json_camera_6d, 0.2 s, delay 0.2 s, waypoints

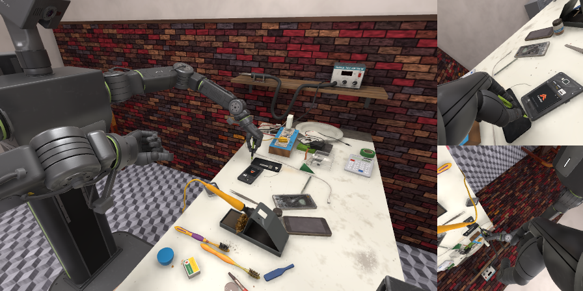R -102 18 472, 89 1 47, -46 -15 88, 16, tips 14 20 91, 14 59 92, 5 37 62, -8 34 56, -18 33 50. L 152 20 956, -3 93 37, -84 -22 49, 0, tips 15 -29 104, 14 -46 106, 5 -38 53, -8 -34 48, -17 -32 45. Camera 558, 0 -88 -48
{"right": {"position": [-0.102, 0.018, 0.472], "rotation": [-0.083, 0.988, 0.128, -0.458, -0.152, 0.876], "gripper": 0.016, "thumb": [0.014, 0.020, 0.091], "index": [0.014, 0.059, 0.092], "middle": [0.005, 0.037, 0.062], "ring": [-0.008, 0.034, 0.056], "little": [-0.018, 0.033, 0.050]}, "left": {"position": [0.152, 0.020, 0.956], "rotation": [-0.536, 0.296, -0.790, -0.844, -0.223, 0.488], "gripper": 0.000, "thumb": [0.015, -0.029, 0.104], "index": [0.014, -0.046, 0.106], "middle": [0.005, -0.038, 0.053], "ring": [-0.008, -0.034, 0.048], "little": [-0.017, -0.032, 0.045]}}

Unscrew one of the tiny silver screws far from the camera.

{"right": {"position": [-0.102, 0.018, 0.472], "rotation": [-0.086, 0.987, 0.133, -0.449, -0.158, 0.879], "gripper": 0.015, "thumb": [0.014, 0.019, 0.091], "index": [0.015, 0.059, 0.092], "middle": [0.005, 0.037, 0.061], "ring": [-0.008, 0.034, 0.054], "little": [-0.018, 0.033, 0.050]}, "left": {"position": [0.155, 0.023, 0.950], "rotation": [-0.933, 0.052, -0.357, -0.348, -0.397, 0.850], "gripper": 0.000, "thumb": [0.016, -0.049, 0.096], "index": [0.018, -0.026, 0.096], "middle": [0.005, -0.038, 0.053], "ring": [-0.008, -0.034, 0.048], "little": [-0.017, -0.032, 0.045]}}
